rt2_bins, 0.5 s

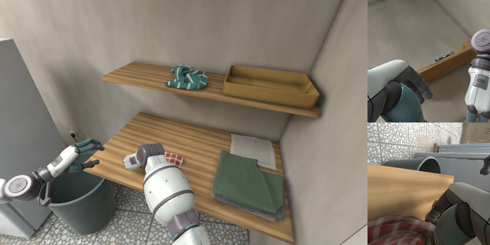R 767 8 841, 77 22 -60, -46 84 -29, 1, tips 23 49 152, 30 70 154, 6 71 154. L 636 132 946, 81 -33 -49, -46 18 -87, 49, tips 21 -23 153, 30 -93 154, 6 -93 154. Base. Camera 246 -393 1504, 78 26 -57, 33 -94 2

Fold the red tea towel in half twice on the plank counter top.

0 118 146 112 120 124 128 255 128 128 128 128 128 128 128 128 128 128 128 128 128 128 128 149 128 128 128 128 128 128 128 128 128 128 128 128
